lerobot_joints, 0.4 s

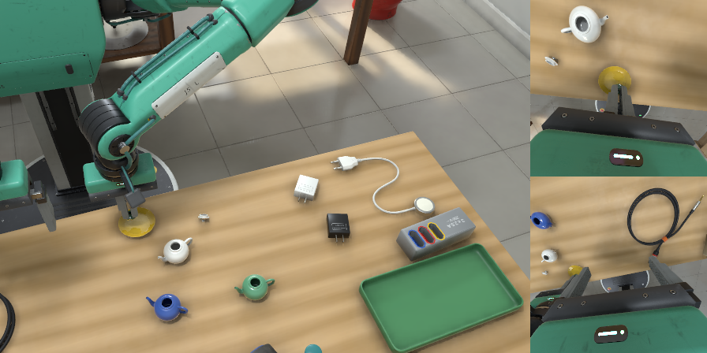R joints 103 20 -88 90 -77 97 -110, 588 -31 165, 0 0 -100, 0 -100 0, 110. L joints -60 146 57 115 108 -67 71, 506 140 46, -1 0 -100, 0 -100 0, 5. Torso joints 475. Camera 1091 167 806, -60 24 -76, 30 95 6
{"right_j1.pos": 103.5, "right_j2.pos": 20.3, "right_j3.pos": -87.5, "right_j4.pos": 89.5, "right_j5.pos": -77.5, "right_j6.pos": 97.2, "right_j7.pos": -109.7, "right_grip.pos": 100, "left_j1.pos": -60.3, "left_j2.pos": 146.4, "left_j3.pos": 57.3, "left_j4.pos": 115.2, "left_j5.pos": 107.6, "left_j6.pos": -67.0, "left_j7.pos": 70.8, "left_grip.pos": 4, "t1.pos": 474.9}

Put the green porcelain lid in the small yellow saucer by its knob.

{"right_j1.pos": 103.5, "right_j2.pos": 20.3, "right_j3.pos": -87.5, "right_j4.pos": 89.5, "right_j5.pos": -77.5, "right_j6.pos": 97.2, "right_j7.pos": -109.7, "right_grip.pos": 100, "left_j1.pos": -61.2, "left_j2.pos": 146.0, "left_j3.pos": 56.0, "left_j4.pos": 115.1, "left_j5.pos": 106.2, "left_j6.pos": -65.8, "left_j7.pos": 70.3, "left_grip.pos": 5, "t1.pos": 474.9}
